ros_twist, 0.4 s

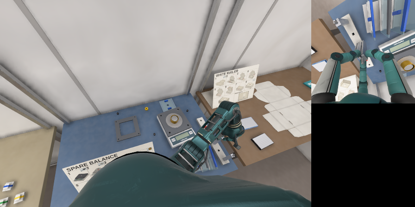R 227 -463 195, 0 0 -100, 82 58 0, 16, tips 0 -16 152, 13 8 152, -15 9 152. Base. Camera 100 -23 875, 56 -18 -81, -30 -95 0

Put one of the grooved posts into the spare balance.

twist: {linear: {x: 0.149, y: 0.173, z: 0.021}, angular: {x: -0.02, y: 0.00, z: 1.08}}
gripper: {position: 0.001}
thumb: {thumb_x: 0.000, thumb_y: 0.000, thumb_z: 0.000}
index: {index_x: 0.000, index_y: 0.000, index_z: 0.000}
middle: {middle_x: 0.000, middle_y: 0.000, middle_z: 0.000}
cmd_vel: {linear: {x: 0.000, y: 0.000}, angular: {z: 0.000}}
